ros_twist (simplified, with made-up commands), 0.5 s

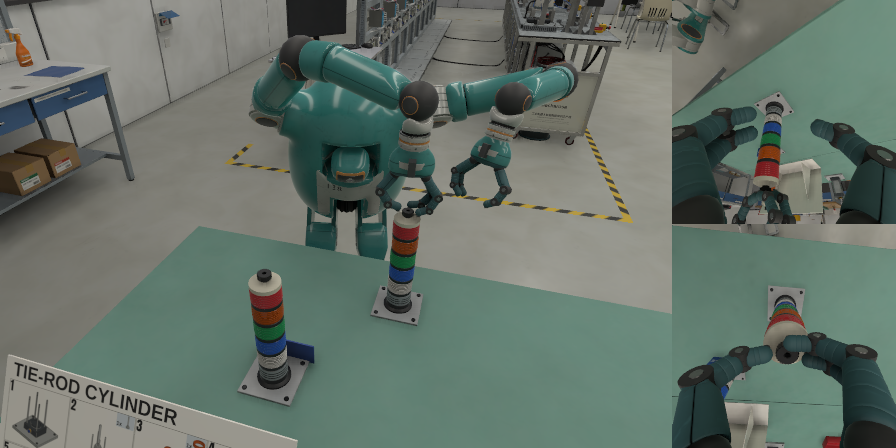R 511 108 262, 1 0 -100, 15 99 0, 20, tips 0 -20 128, 12 8 128, -12 26 132. L 415 277 237, 22 -26 -94, 76 64 0, 55, tips 0 36 134, 12 -36 135, -12 -35 135. Base. Camera 1316 -42 746, -84 0 -54, 0 100 1

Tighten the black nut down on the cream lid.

right_twist: {linear: {x: -0.058, y: -0.070, z: 0.090}, angular: {x: 0.00, y: 0.00, z: 0.00}}
right_gripper: {position: 0.046}
right_thumb: {thumb_x: 0.000, thumb_y: -0.008, thumb_z: 0.002}
right_index: {index_x: 0.000, index_y: 0.012, index_z: 0.002}
right_middle: {middle_x: 0.000, middle_y: -0.005, middle_z: -0.001}
left_twist: {linear: {x: 0.000, y: 0.000, z: 0.000}, angular: {x: 0.00, y: 0.00, z: 0.00}}
left_gripper: {position: 0.055}
left_thumb: {thumb_x: 0.000, thumb_y: 0.000, thumb_z: 0.000}
left_index: {index_x: 0.000, index_y: 0.000, index_z: 0.000}
left_middle: {middle_x: 0.000, middle_y: 0.000, middle_z: 0.000}
cmd_vel: {linear: {x: 0.000, y: 0.000}, angular: {z: 0.000}}
